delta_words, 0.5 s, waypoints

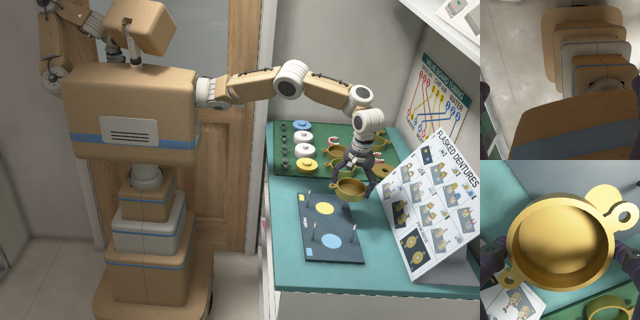R 378 771 979, 0 100 0, -80 0 60, 86, tips 0 -51 146, 0 51 147. L -443 724 1452, 0 100 0, 100 0 -7, 126, tips 0 75 146, 0 -74 147. Base. Camera 895, 2 57 82, 100 -4 0

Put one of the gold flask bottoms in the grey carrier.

R up 1 tipaway 0 close 15t500518499i500475498 L right 0 tipaway 0 B507521499
